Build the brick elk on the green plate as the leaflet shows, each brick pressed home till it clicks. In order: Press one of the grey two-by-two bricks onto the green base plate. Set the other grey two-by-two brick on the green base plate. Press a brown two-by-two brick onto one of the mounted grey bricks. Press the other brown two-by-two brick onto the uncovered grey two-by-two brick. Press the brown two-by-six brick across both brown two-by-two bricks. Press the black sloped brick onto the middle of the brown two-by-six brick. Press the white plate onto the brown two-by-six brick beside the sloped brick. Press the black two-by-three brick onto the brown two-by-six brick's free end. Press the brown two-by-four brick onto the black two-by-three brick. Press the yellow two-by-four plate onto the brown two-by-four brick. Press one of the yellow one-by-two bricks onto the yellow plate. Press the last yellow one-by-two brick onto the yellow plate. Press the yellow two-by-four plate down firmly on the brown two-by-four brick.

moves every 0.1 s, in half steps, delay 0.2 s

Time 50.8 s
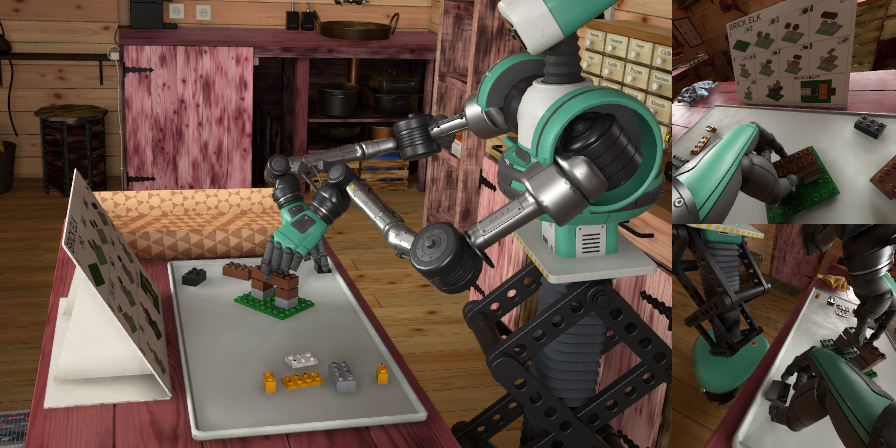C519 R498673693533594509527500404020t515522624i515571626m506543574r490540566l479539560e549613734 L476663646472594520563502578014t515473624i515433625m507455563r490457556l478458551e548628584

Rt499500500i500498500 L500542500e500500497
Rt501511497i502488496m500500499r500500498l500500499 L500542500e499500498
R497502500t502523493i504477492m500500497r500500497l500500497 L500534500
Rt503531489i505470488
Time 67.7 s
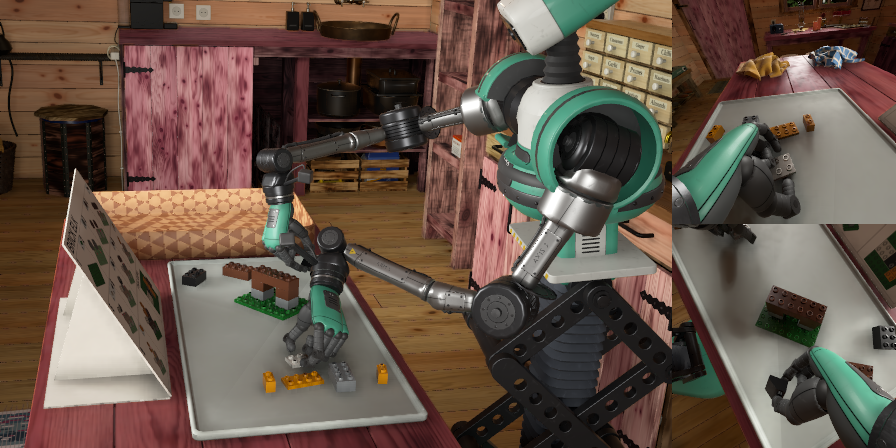C519 R490670678562574526449563441007t515532624i516563625m507545563r490543556l478542551e540608728 L488679586453586479459500591026t516482606i516424608m506457574r490460566l479461560e575648582

Rt500499500i500501500
Rt500499500
R500496497t500501500
R499496496t500500499i501500500
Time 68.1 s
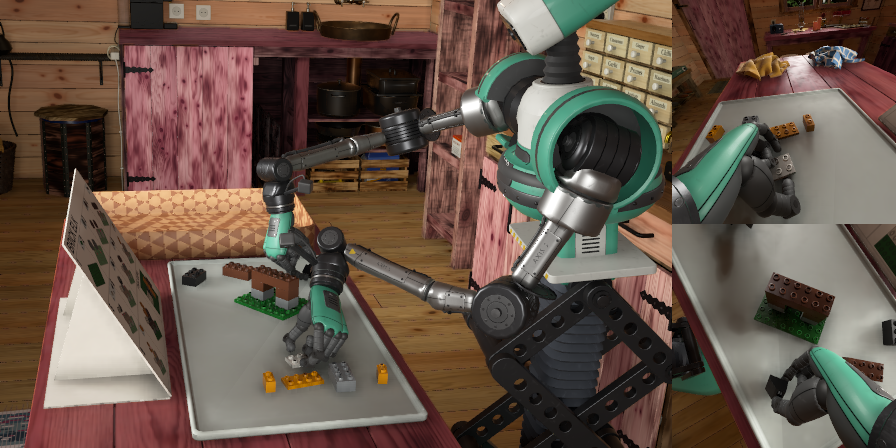C519 R491672678562574527450563441010t515530624i515564625m507545563r490543556l478542551e540608727 L488679586453586479459500591026t516482606i516424608m506457574r490460566l479461560e575648582

R497496492t500498500i500502500
R494496492t500490500i500509500m500499504r500499502l500499501
R494494492t500495500i499504500m500499505
R493494491t500493500i500507500m500499507r500498506l500498505
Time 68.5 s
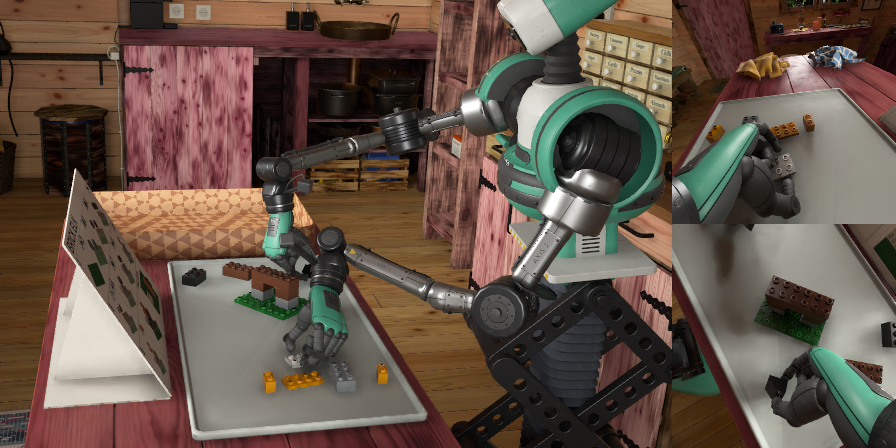C519 R490671677562574527450563441014t515527624i516568626m507545563r490543556l478541551e539608726 L488679586453586479459500591026t516482606i516424608m506457574r490460566l479461560e575648582

R494496489t500498500i500501500m499500506r500499504l500499504
R494496489t500493500i500506500m499500505l501499506
R494494492t500495500m500500504r500500502
R494490499487502503500m500500502l501500503
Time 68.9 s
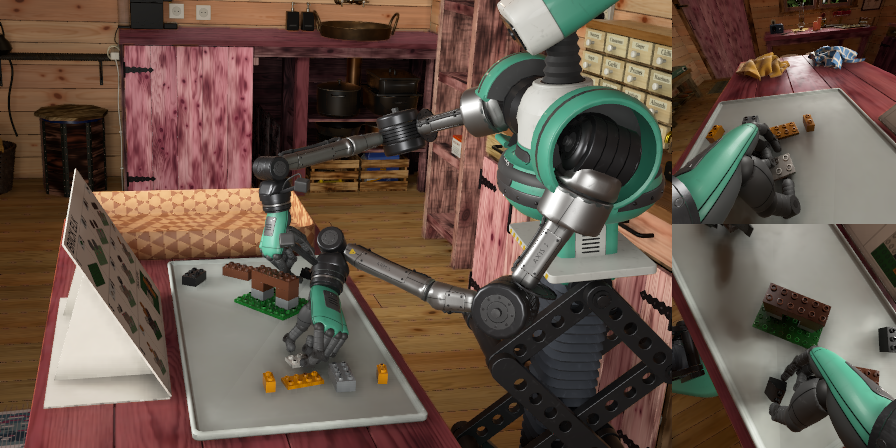C519 R489670675562574527450563441023t515520624i515573626m506544572r490541561l478539556e538608724 L488679586453586479459500591026t516482606i516424608m506457574r490460566l479461560e575648582

R498486507474502505500m500500501r500500502l500500502
R501488514468504508500m500500501r499500502
R501490514466504509500
R500494513466502509500r500500502
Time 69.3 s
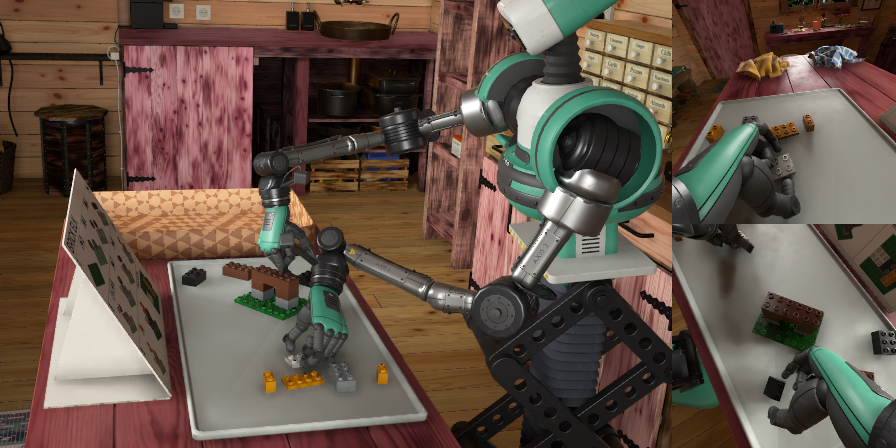C519 R488668675559579515447552434029t515517624i515577626m506544574r490541564l479539559e542609729 L488679586453586479459500591026t516482606i516424608m506457574r490460566l479461560e575648582

R500494513466502509500
R500496513466504509500r500499501
R500498510466504509500
R500500510466502509500
